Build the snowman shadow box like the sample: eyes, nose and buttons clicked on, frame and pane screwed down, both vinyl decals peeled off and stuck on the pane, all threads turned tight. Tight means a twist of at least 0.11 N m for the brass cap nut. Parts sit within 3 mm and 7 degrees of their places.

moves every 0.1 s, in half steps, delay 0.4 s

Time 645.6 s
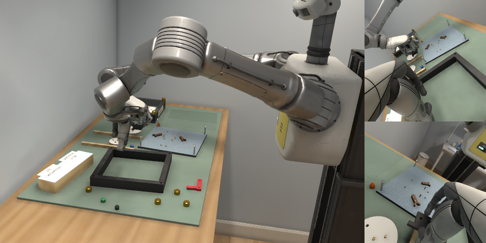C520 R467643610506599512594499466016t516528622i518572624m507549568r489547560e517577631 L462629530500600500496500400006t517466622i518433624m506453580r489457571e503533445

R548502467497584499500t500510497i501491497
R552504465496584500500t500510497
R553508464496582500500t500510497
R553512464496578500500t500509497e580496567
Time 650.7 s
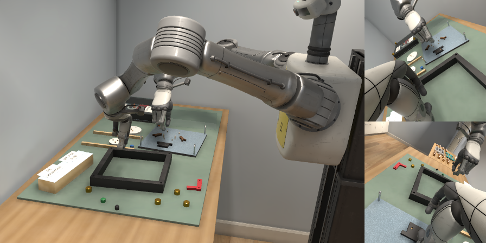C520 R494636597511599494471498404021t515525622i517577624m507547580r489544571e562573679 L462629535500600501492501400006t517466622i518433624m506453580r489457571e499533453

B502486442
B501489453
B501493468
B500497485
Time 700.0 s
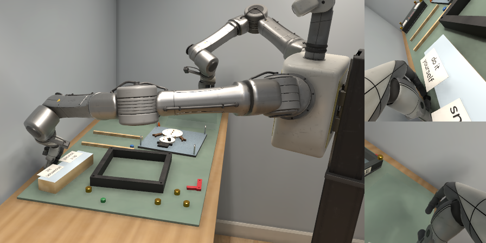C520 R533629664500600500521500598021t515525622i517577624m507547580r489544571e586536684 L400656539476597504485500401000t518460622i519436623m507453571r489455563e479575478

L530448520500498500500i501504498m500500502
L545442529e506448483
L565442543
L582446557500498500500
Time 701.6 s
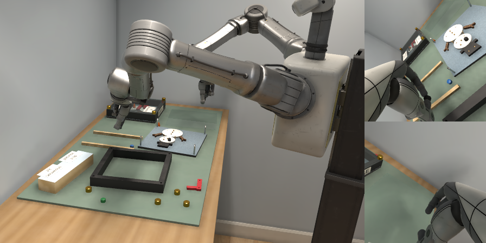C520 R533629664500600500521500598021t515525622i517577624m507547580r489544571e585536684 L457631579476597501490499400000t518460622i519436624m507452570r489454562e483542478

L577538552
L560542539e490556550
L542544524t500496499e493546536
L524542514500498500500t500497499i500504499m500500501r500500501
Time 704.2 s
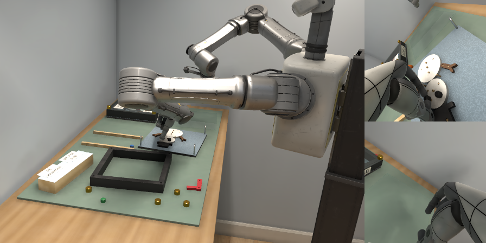C520 R533629664500600500521500598021t515525622i517577624m507547580r489544571e586536684 L490650603476597501494500400000t518461622i519436624m507452573r489455565e476571498

hold
hold
Lt500498499i501503498m500500501
Lt500499500i500501500m500500501
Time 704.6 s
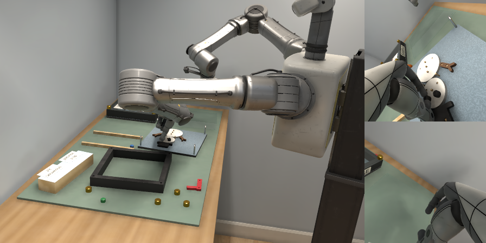C520 R533629664500600500521500598021t515525622i517577624m507547580r489544571e586536684 L490651603476597501494500400000t518461622i519436624m507452573r489455565e476572498

L502498499t500501500i500499500m500500499
Lm500500499
Lt500501500i500499500
Lt500501500i500499500
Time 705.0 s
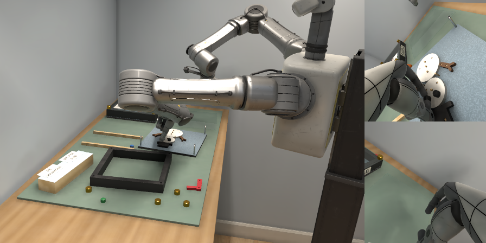C520 R533629664500600500521500598021t515525622i517577624m507547580r489544571e586536684 L490651603476597501494500400001t518461622i519436624m507452573r489455565e476572498

Lt500503500i500497500
hold
Li500499500m500500503r500501502
Lt500501500m500501505r500501504
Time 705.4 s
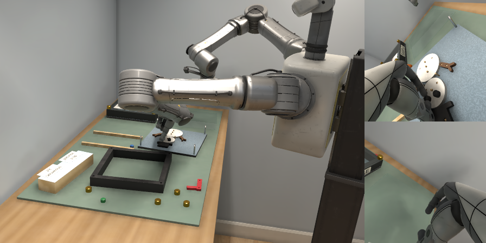C520 R533629664500600500521500598021t515525622i517577624m507547580r489544571e586536684 L490651603476597501494500400003t518462623i519434624m507452572r489455565e476572498

Li500501500m499500506r500501505
L502496499m499500505
L502494499499500498500r500500502
L501490497498500489500r500500501
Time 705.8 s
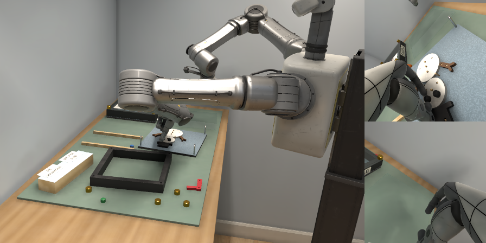C520 R533629664500600500521500598021t515525622i517577624m507547580r489544571e586536684 L490651603476597501494500400006t517465623i519432624m507453575r489456567e476572498

L499486498500500479500r500500501
L497486499500500472500
L497488499497500467500
L499492498498500464500
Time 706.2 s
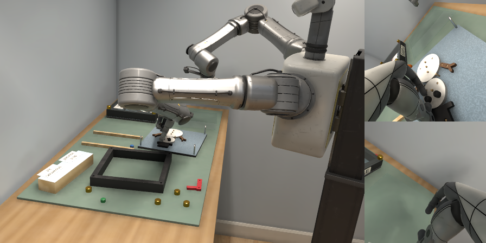C520 R533629664500600500521500598021t515525622i517577624m507547580r489544571e586536684 L490650603479598501494499400006t517465623i519432624m507453580r489457570e476570497

L497494499499500466500
L497496499500498479500
Le503480517
hold
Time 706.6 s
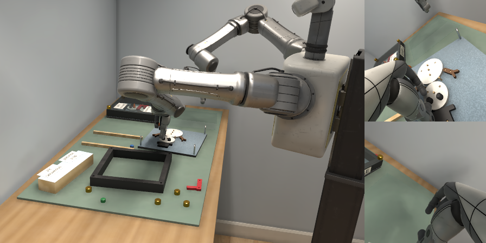C520 R533629664500600500521500598021t515525622i517577624m507547580r489544571e586536684 L491648603503600499493500400006t517465623i519432624m506453580r489457571e476561499

hold
hold
hold
L503500498
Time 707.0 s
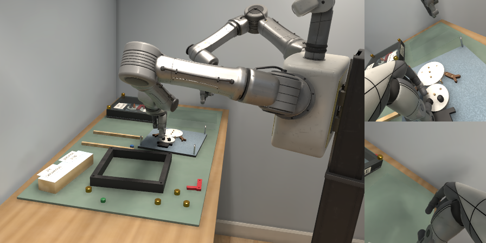C520 R533629664500600500521500598021t515525622i517577624m507547580r489544571e586536684 L490648603512599499494500400006t517465623i519432624m506453580r489457571e477555501

L506500499
hold
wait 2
L501502497t501496500i500504500
Lt501494500i500506500
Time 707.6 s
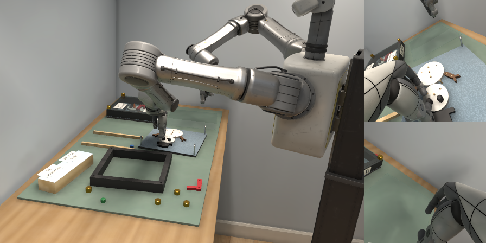C520 R533629664500600500521500598021t515525622i517577624m507547580r489544571e586536684 L491648603512599499494500400006t517465623i519432624m506453580r489457571e477555501

L503502498
L503502498t501494500i501506500
L502506499t501494500i501506500
L502508499t501495500i501506499m500500501
L503514498t501494498i501506497
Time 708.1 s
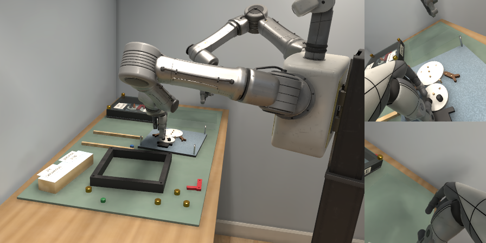C520 R533629664500600500521500598021t515525622i517577624m507547580r489544571e586536684 L491648603512599499494500400000t518461623i519436624m507453580r489457571e477556501

L503524498i501506496m500500499r500500499
L503528498m500500498r500500498
L502530496m500500497
L502530496
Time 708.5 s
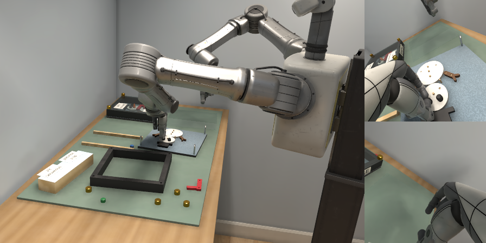C520 R533629664500600500521500598021t515525622i517577624m507547580r489544571e586536684 L491649603512599500494500400000t518458623i519439625m507453580r489457571e477557501

hold
hold
R496478500500504500500t500502500i500498500 L502516496t500495500i500505499r500500499
R489456497501510502500t501505500i501495500 L502502496t500498500i500502500r500500499
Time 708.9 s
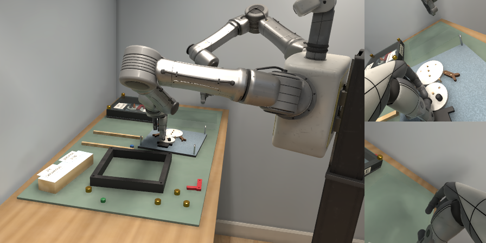C520 R533629663500600500521500598021t515525622i517577624m507547580r489544571e585536684 L491650603512599500494501400000t518459621i519439623m507453578r489457569e477558501

R470442488501516502500t500508498i501491497m500500499r500500499 L502484496t500501500i500499500r500500501
R448438479501524502500t500501500i500499500m500501500r500499500 L502464492r500500501
R422446469502532503500t500502500i500498500m500500501 L497460471501500502500t499505500i499495500m500500501
R401466461503538505500t500499501i500502501m500500501 L488470447500498504500t499508501i499492501m500500502r500500501
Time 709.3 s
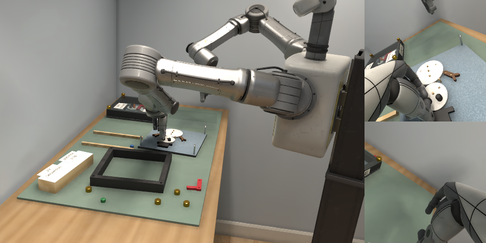C520 R531625664499600500525500597018t516526622i517575624m507547580r489544571e586534683 L491650603512599500494500400000t518459621i519439623m507453577r489457568e477557501

R389496456504544507500e389528426 L481470428500496507500t498510501i498491501m500500502
R386524455504548507500r500501500e385536410 L478462415500496507500t499507501i499493500m500500502r500500502
R396552461506548506500e393556407 L479456413501496509500
R412574468506544506500e404584415 L481456416499496510500
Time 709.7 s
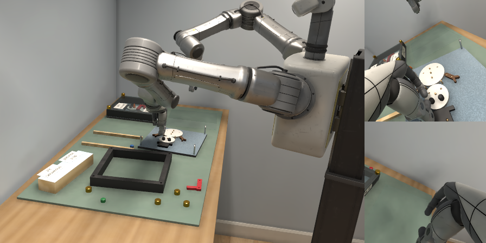C520 R515614658497600502547500588013t516530622i518572623m507547580r489543571e572532674 L489643597511599500495500400003t518463621i519435623m507453578r489457570e478551495

R436590477504540507500 L484462426498496508500
R458596487504534507500 L487470438499496505500
R478588494503526505500 L489480453
R489576497505520504500 L493488465499500503500
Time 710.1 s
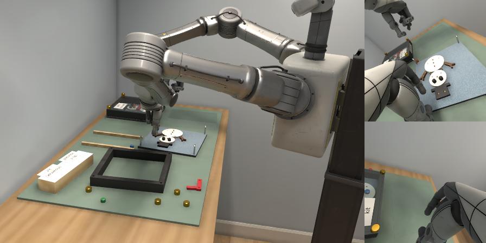C520 R491624649496600506575499566014t516530622i518572623m507547580r489544571e549544654 L484634579503600501498501400013t516470622i518428623m507453580r489457571e483544475

R496562500505514504500 L499494482
R500544500502510503500 L501496495498500501500
R503522501 L503498501
hold
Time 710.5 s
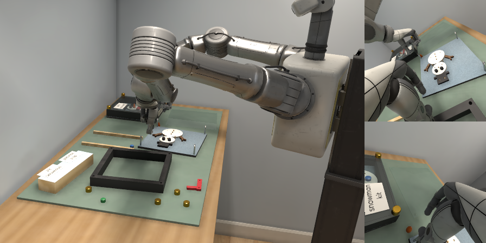C520 R484643647496599510588499548014t516530622i518572623m507547580r489544571e541563645 L480630567500600501500501400013t516470622i518428623m507453580r489457571e489540463

hold
hold
hold
hold
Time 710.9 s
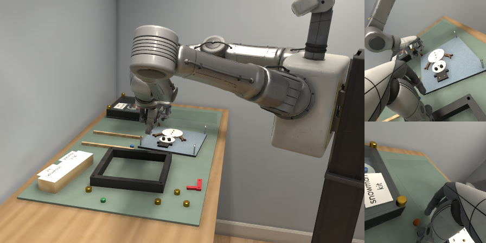C520 R484649647495599511590500544014t516530622i518572623m507547580r489544571e540568644 L480629566500600500500500400013t516470622i518428623m507453580r489457571e489539463

L502498503
hold
L504498502
hold
hold
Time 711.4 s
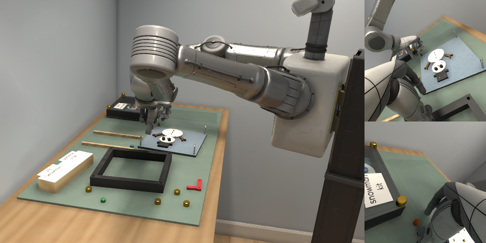C520 R484649647495599511590500544014t516530622i518572623m507547580r489544571e540567644 L480629566500600500500500400013t516470622i518428623m507453580r489457571e489539463

R504518511
R505534520
R505532516
R505522504
R504514500
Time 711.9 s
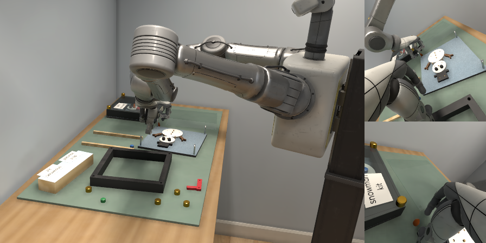C520 R484650648495599511590500544014t516530622i518572623m507547580r489544571e540569644 L480629567500600500500500400013t516470622i518428623m507453580r489457571e489539463

R504506500
R504502500
hold
Ri499500501
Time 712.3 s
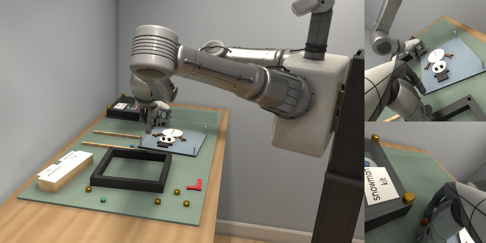C520 R484656650495599511590500544014t516530622i518572623m507547580r489544571e540573644 L480629567500600500500500400013t516470622i518428623m507453580r489457571e489539463

hold
Rt500501500i499499501
Rt501505500i501496500
Ri501496500
R502502499t501505500i501495500
Rt501505500i500496500
R503502501i500496500
Rt501504501i500496501
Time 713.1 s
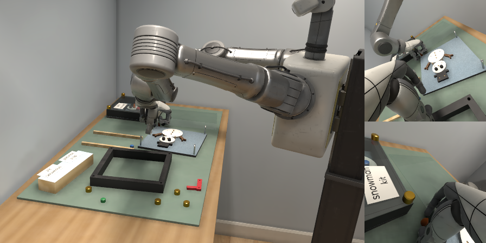C520 R484656650495599512590500544010t517532622i518570623m507547580r489544571e540573644 L480629567500600500500500400013t516470622i518428623m507453580r489457571e489539463

Rt501504500i500496501
Rt500501500i500501500
Rt500503498i500498498m500500498r500500499
R503504501t500504498i500497498m500500496r500500497
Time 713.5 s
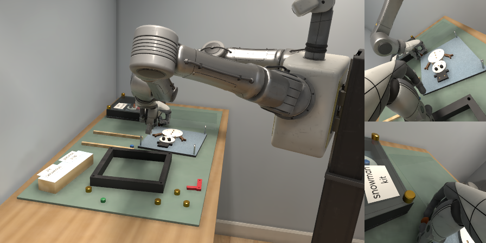C520 R484656650495599511590500544003t517537622i519565623m507547580r489544571e540573643 L480629567500600500500500400013t516470622i518428623m507453580r489457571e489539463

Rt500504499i500496499
Rt500503499m500500497r500500497
Rt500503499m500500497r500500497
hold
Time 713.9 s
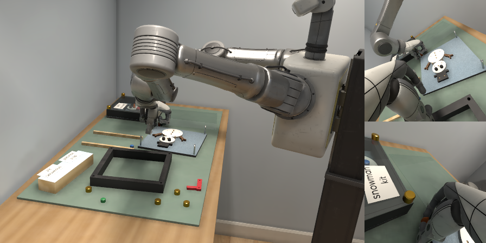C520 R484657650495599511590500544001t518539622i519565623m507547579r489544571e540573643 L480629567500600500500500400013t516470622i518428623m507453580r489457571e489539463

Rt500503499m500500497r500500497
R504496500t500503499m500500497r500501497
R504488500
R503480501498496501500t500504499i501496499m500501497r500501498
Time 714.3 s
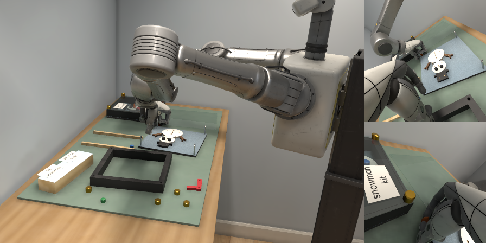C520 R484657650495599511590500544001t518539622i519564623m507547575r489544567e540573643 L480629567500600500500500400013t516470622i518428623m507453580r489457571e489539463

R504472500500492500500
R506460499500484500500
R505446497500472500500
R507426492500456500500
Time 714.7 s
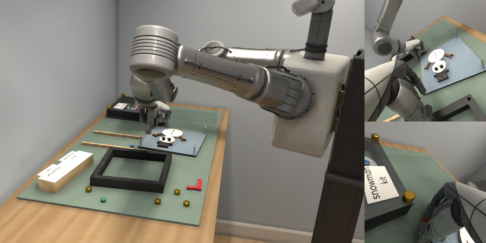C520 R484655650495599511590500544001t518539622i519564623m507547572r489545564e540571644 L480629567500600500500500400013t516470622i518428623m507453580r489457571e489539463

R508412486500444500500
R511406475500434500500
R514410464500426500500
R515418454500422500500
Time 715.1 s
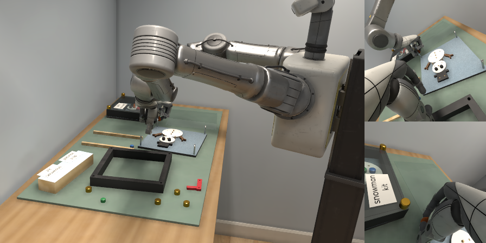C520 R484646649493599510581500559001t518539622i519564623m507548570r489545563e543558648 L480629567500600500500500400013t516470622i518428623m507453580r489457571e489539463

R520430447499422498500
R523448436499422498500
R522468427499424498500
R522492422498424501500
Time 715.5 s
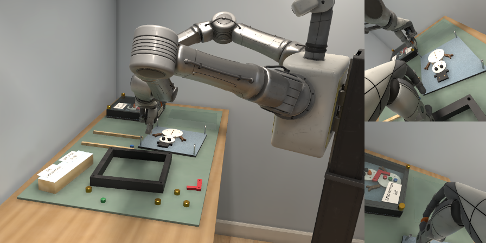C520 R486626642488599505539500592001t518539622i519564623m507548570r489545563e551537653 L480629567500600500500500400013t516470622i518428623m507453580r489457571e489539463

R523514424498424501500e514488508
R522540431497422499500e506504510
R519560438498422501500e499526519
R517576450498424501500e496542525
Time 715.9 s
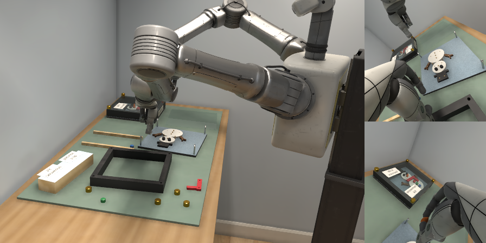C520 R490616627488599498480500598001t518539622i519564623m507548570r489545563e558526655 L480629567500600500500500400013t516470622i518428623m507453580r489457571e489539463

R513586462498428501500
R509586476498438501500
R506578487498452501500
R504562495498466501500
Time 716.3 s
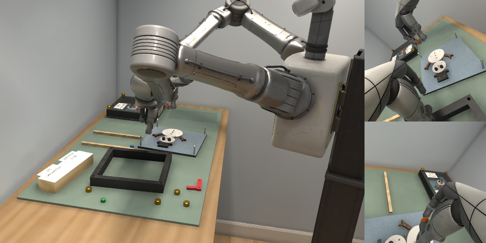C520 R494626611491599491428500570001t518539622i519564623m507548570r489545563e558530658 L480629567500600500500500400013t516470622i518428623m507453580r489457571e489540463

R502546499498476501500
R501528502498486501500
R501512502
hold
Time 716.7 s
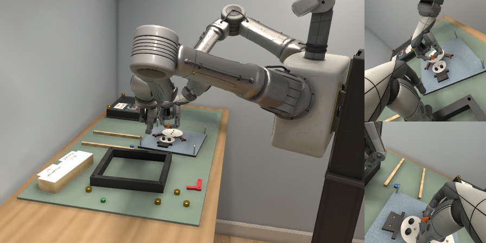C520 R496644606496599488405500533001t518539622i519564623m507548570r489545563e557540663 L480629567500600500500500400013t516470622i518428623m507453580r489457571e489539463

hold
hold
R504502502
R504504502
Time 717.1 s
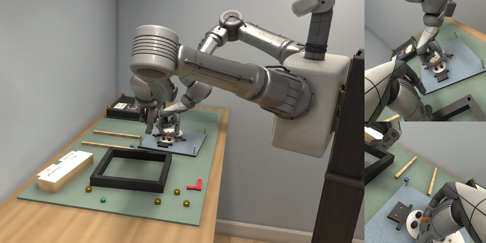C520 R496649606497599487403500524001t518539622i519564623m507548570r489545563e557543664 L480629567500600500500500400013t516470622i518428623m507453580r489457571e489539463

R503504501
R503504501
R503504501
R503504501
R503504501
